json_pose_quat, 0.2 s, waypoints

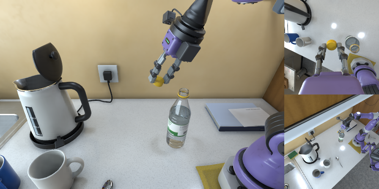R 272 58 257, 39 9 -91, -38 -89 -25, 30. Camera 63 337 427, 59 -60 -54, -71 -70 0
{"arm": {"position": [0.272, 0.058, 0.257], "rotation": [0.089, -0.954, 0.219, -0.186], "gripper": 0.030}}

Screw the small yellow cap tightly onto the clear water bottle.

{"arm": {"position": [0.243, 0.022, 0.261], "rotation": [0.053, -0.956, 0.259, -0.131], "gripper": 0.021}}
